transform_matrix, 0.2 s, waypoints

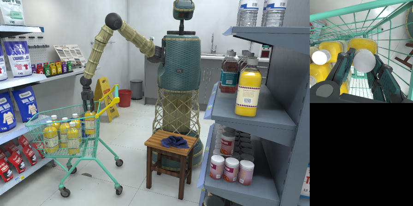R 441 -700 626, -8 1 -100, 5 100 1, 39. Base. Camera 2031 -23 1195, -95 -9 -29, -10 99 2
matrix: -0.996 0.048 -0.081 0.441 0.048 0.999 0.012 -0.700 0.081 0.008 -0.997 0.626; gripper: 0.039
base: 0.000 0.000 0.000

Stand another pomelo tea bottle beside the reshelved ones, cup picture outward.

matrix: -0.995 0.047 -0.086 0.441 0.047 0.999 0.004 -0.700 0.086 0.000 -0.996 0.731; gripper: 0.000
